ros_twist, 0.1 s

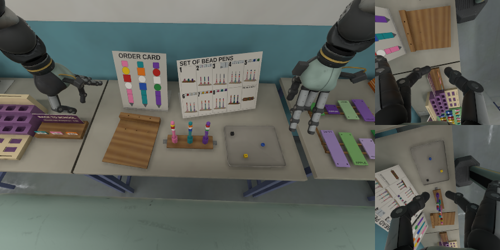R 443 -299 377, -2 2 -100, -99 11 2, 32, tips 0 -26 145, 23 101 131, 0 24 146, -23 98 133. L 446 376 334, 0 -1 -100, -95 30 0, 27, tips 0 23 144, 23 -100 131, 0 -22 146, -23 -102 129. Base. Head 2 59. Camera 123 3 758, 52 2 -86, 4 -100 0

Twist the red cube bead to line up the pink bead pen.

finished: true
